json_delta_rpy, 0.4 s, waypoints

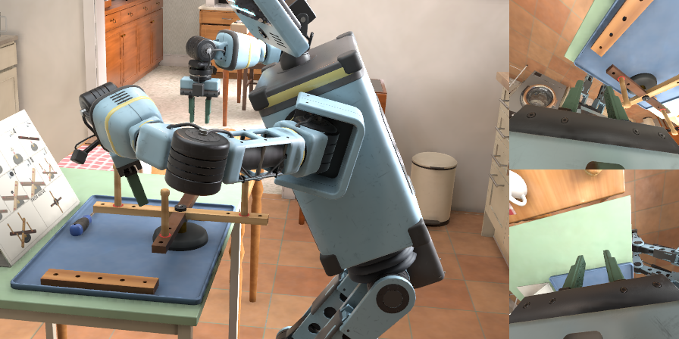R 399 -406 217, 1 0 -100, -100 1 -1, 35. L 403 291 229, -31 -14 -94, 41 -91 0, 40. Base. Camera 46 1662 759, 8 -95 -32, -99 -10 4

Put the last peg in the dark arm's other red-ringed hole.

{"done": true}
